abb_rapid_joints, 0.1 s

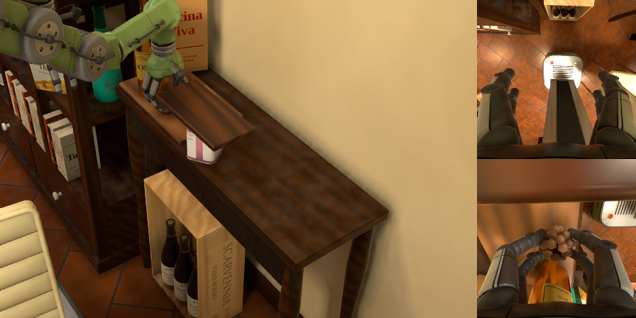R joints -26 51 -15 51 146 106 -8, 586 50 45, 0 0 -100, -100 -1 0, 30, tips 18 -23 146, 18 24 146, -18 23 146, -18 -23 146. L joints -28 -64 95 85 110 160 -133, 308 79 223, 0 0 -100, 0 -100 0, 126, tips 18 74 147, 18 -74 147, -18 -74 147, -18 74 147. Torso joints 741. Camera -120 -1194 1057, 46 60 -65, 81 -59 3
T_ROB_R: MoveAbsJ [-26.1,51.0,-14.6,51.0,146.3,106.1,-7.9], vmax, fine, tool0;
T_ROB_R: g_MoveTo 30.3;
T_ROB_R: Set_thumb [18.5,-22.7,146.4];
T_ROB_R: Set_index [18.4,23.6,146.0];
T_ROB_R: Set_middle [-18.4,23.4,146.0];
T_ROB_R: Set_ring [-18.4,-23.1,145.8];
T_ROB_L: MoveAbsJ [-27.9,-63.8,95.3,85.4,109.5,159.8,-132.6], vmax, fine, tool0;
T_ROB_L: g_MoveTo 126.1;
T_ROB_L: Set_thumb [18.4,74.0,146.6];
T_ROB_L: Set_index [18.4,-74.1,146.5];
T_ROB_L: Set_middle [-18.4,-74.1,146.5];
T_ROB_L: Set_ring [-18.4,74.1,146.5];
Set_torso [741.1];

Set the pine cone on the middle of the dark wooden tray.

T_ROB_R: MoveAbsJ [-26.1,50.5,-14.2,52.7,145.2,108.4,-9.0], vmax, fine, tool0;
T_ROB_R: g_MoveTo 12.9;
T_ROB_R: Set_thumb [18.5,-1.6,137.2];
T_ROB_R: Set_index [18.4,-6.7,132.4];
T_ROB_R: Set_middle [-18.4,-6.9,132.3];
T_ROB_R: Set_ring [-18.4,7.1,132.1];
